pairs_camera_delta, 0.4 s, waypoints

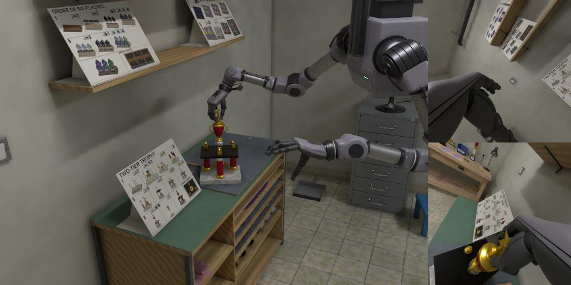R 19 -122 1967, 4 94 35, -81 23 -54, 19, tips 15 29 124, 22 64 126, 5 62 125, -12 43 55, -28 40 51. L 212 68 1247, -72 66 20, 68 72 10, 96, tips 15 12 123, 26 -105 124, 5 -106 125, -16 -106 122, -40 -102 103. Base. Camera 975, -4 -92 -38

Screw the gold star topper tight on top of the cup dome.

R: position x=+0 y=+1 z=+0 rotation rx=-0.3 ry=+6.8 rz=+3.2 grip=+4 thumb thumb_x=+1 thumb_y=-2 thumb_z=+0 index index_x=+0 index_y=+2 index_z=+0 middle middle_x=+0 middle_y=+2 middle_z=+0 ring ring_x=+0 ring_y=+0 ring_z=+0 little little_x=+0 little_y=+0 little_z=+0 | L: position x=+0 y=+0 z=+0 | base forward=+0 left=+0 turn_left=+0.0
